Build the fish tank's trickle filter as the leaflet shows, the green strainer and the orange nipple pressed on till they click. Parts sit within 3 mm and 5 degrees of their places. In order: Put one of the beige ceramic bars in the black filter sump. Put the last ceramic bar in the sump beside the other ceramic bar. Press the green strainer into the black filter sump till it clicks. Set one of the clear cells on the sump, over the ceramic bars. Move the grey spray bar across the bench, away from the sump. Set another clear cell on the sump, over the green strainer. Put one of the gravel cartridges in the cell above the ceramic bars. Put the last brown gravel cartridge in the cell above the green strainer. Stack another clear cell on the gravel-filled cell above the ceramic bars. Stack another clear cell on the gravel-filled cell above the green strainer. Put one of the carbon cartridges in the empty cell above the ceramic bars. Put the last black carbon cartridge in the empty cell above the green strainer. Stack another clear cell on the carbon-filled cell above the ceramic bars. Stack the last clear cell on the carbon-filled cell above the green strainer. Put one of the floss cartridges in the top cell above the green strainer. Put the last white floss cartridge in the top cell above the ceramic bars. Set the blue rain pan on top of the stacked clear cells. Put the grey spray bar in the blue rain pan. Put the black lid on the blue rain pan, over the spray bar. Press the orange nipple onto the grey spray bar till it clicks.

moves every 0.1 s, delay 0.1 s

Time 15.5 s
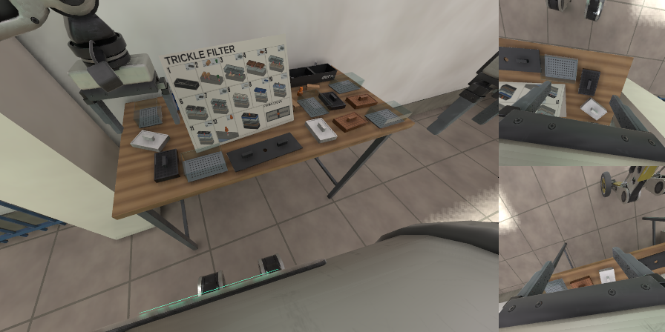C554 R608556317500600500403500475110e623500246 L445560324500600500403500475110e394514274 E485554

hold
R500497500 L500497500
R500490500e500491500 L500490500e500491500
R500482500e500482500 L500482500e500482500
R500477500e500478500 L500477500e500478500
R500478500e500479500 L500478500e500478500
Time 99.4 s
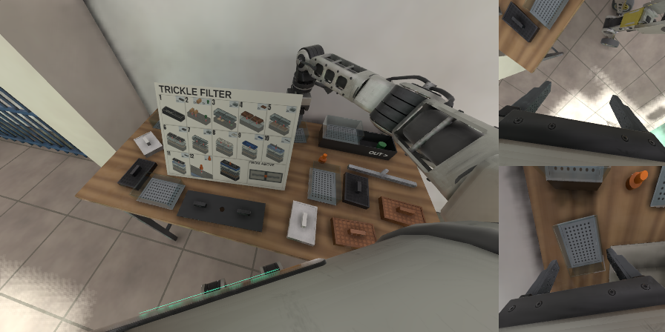C554 R545606383500600499498499400104e574546317 L392558261500600500525500403110e379511191 E485554

R500529500
R500524500
R501517500
R500511501
R500508500
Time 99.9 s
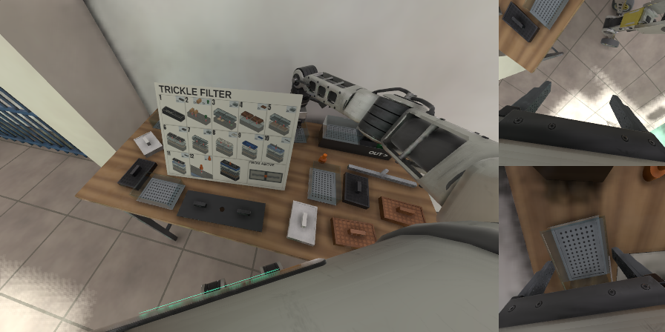C554 R545618383500600500498500400107e570551316 L392558261500600500525500403110e379511191 E485554

hold
R500501500
hold
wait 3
R500500500500500500460
R500500500500500500460
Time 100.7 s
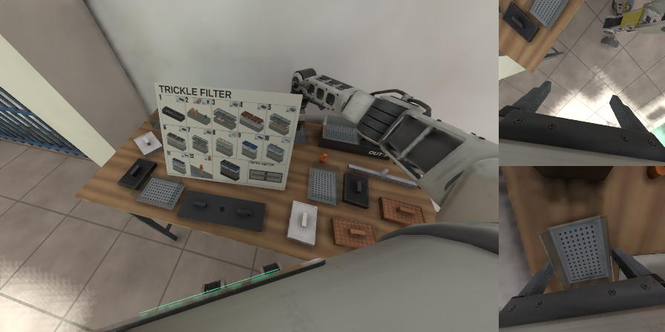C554 R545620383500600500498500400105e569552316 L392558261500600500525500403110e379511191 E485554

R500500500500500500460
R500500500500500500490
R500500500500500500490
R500500500500500500490
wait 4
R500496500
R500490500
R503478500
R506467499500501500500
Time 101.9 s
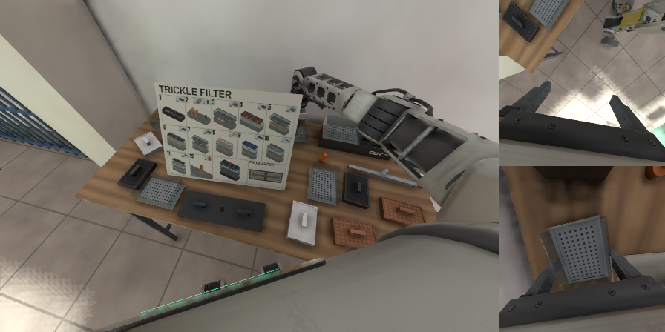C554 R545618383500600500498500400089e570551316 L392558261500600500525500403110e379511191 E485554

R511458498
R516454497500502500500
R523458497499503500500
R529466496499503500500
R538477494500504500500
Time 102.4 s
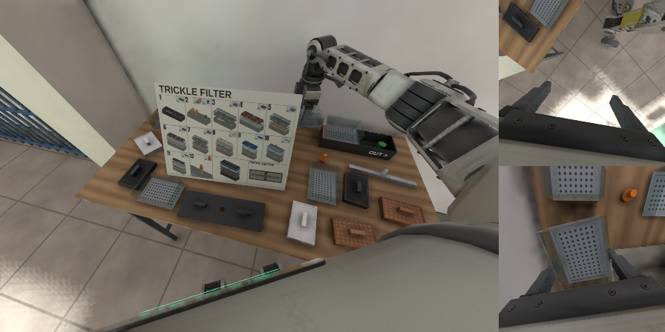C554 R552597382500600500495500400089e581543315 L392558261500600500525500403110e379511191 E485554

R546487493500505500500
R551495492500505500500
R553499492500505500500
R554500492500506500500
R554499492500506500500
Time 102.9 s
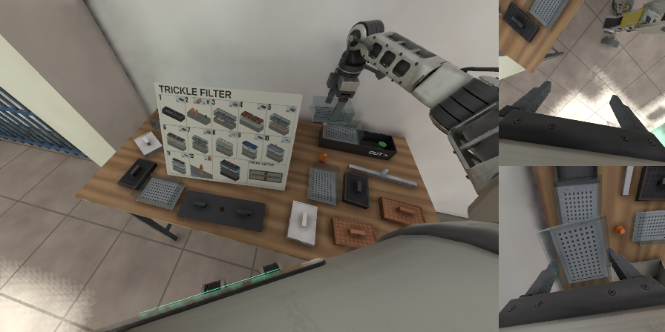C554 R577590378500600500486500401089e596540308 L392558261500600500525500403110e379511191 E485554

R553499492500506500500
R553500492500506500500
R549500493500505499500
R543500494500505499500
R531500496
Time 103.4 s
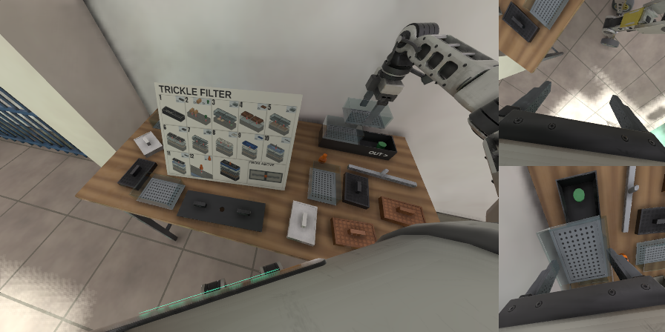C554 R606590373500600500475500403089e605538301 L392558261500600500525500403110e379511191 E485554

R518500497500502500500
R508500499
R503500500
hold
hold
